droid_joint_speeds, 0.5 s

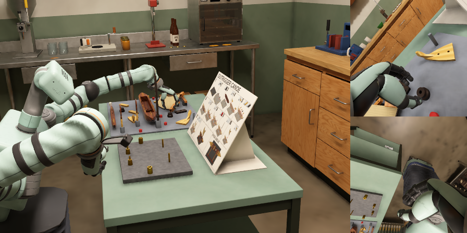R joints 100 130 -56 96 -67 134 -93, 403 -385 233, 31 93 -20, -43 -5 -90, 20, tips 13 23 105, 20 55 105, 5 56 105. L joints 107 83 -71 51 120 -73 14, 724 516 59, 0 0 -100, -100 -1 0, 35, tips 13 -16 105, 20 -63 105, 5 -63 105. Torso joints 46. Base. Camera 430 -1281 626, 17 93 -32, 98 -19 -5

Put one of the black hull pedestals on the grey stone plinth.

[0.00, 0.00, 0.00, 0.00, 0.00, 0.00, 0.00, 0.75, 0.000, 0.000, 0.000, 0.000, 0.000, 0.000, 0.000, 0.000, 0.000, -0.04, 0.00, 0.00, 0.03, -0.02, 0.04, 0.00, 0.57, 0.000, 0.000, 0.000, 0.000, 0.000, 0.000, 0.000, 0.000, 0.000, 0.000, 0.000, 0.000, 0.000]
